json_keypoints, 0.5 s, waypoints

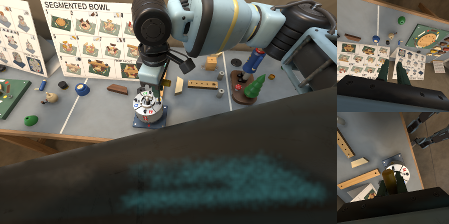R 393 -61 181, -1 0 -100, -86 51 0, 18. L 467 380 315, 58 -1 -82, 30 94 19, 21. Base. Head -15 60. Camera 108 -17 542, 48 -13 -87, -26 -97 0
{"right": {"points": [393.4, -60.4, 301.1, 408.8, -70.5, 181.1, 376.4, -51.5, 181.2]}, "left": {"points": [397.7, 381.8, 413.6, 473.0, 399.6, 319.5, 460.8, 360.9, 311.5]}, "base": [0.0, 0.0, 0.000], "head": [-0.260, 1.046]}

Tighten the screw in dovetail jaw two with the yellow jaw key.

{"right": {"points": [393.0, -60.4, 301.0, 401.0, -56.0, 180.9, 384.1, -66.6, 181.0]}, "left": {"points": [397.9, 381.9, 413.1, 473.1, 399.7, 319.0, 460.9, 361.0, 311.0]}, "base": [-0.1, 0.0, 0.000]}
